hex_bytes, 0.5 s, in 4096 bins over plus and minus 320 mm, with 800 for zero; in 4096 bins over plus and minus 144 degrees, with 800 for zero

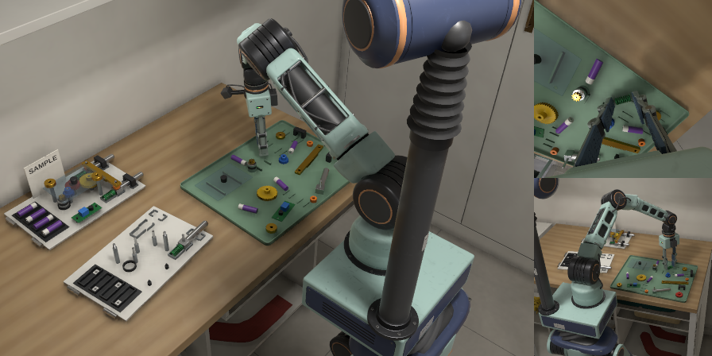R -12 1034 1386, 7 100 0, -13 0 99, 42. Base. Camera 1068, 0 64 77, 100 0 0

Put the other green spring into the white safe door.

800800800800800800D92800800800
